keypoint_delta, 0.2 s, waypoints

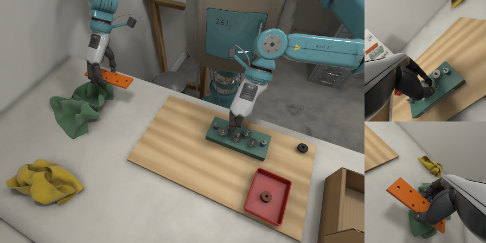R -272 483 524, 0 100 0, -44 0 -90, 40, tips 14 19 124, 21 73 125, 4 74 125. L 130 511 341, 0 100 0, 44 0 90, 11, tips 15 -29 124, 15 -64 125, 7 -45 63. Base. Camera 592, -4 83 56, 100 5 0

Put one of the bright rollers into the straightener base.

R500500500493500487507500514t501519496i499487497m500493498 L500506500495500491505500509t501489497i502511497m500500500 B500500500
